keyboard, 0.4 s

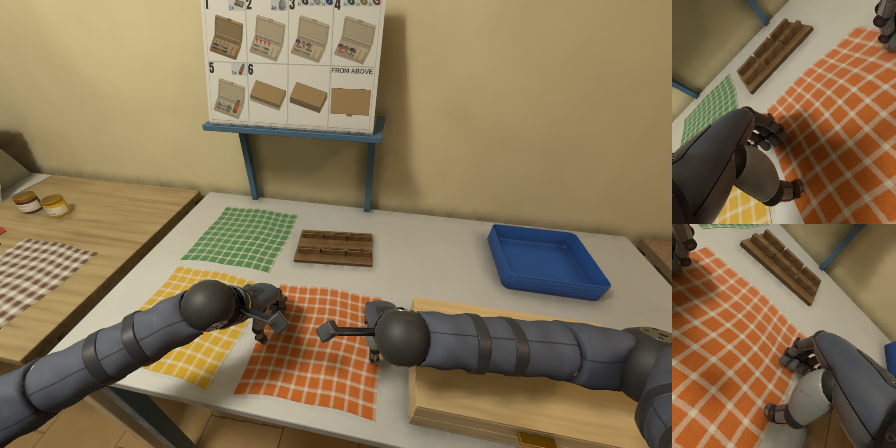R 73 550 314, -2 100 0, 4 0 100, 55, tips 15 12 125, 21 82 126, 4 82 125, -12 83 122, -28 84 109. L -137 550 352, 1 100 -1, -31 0 -95, 54, tips 15 -12 124, 21 -81 125, 3 -81 125, -13 -82 122, -27 -84 109. Base. Head 1 38. Camera 573, 0 62 79, 100 0 0

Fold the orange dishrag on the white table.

R> f9 w1 L> f6
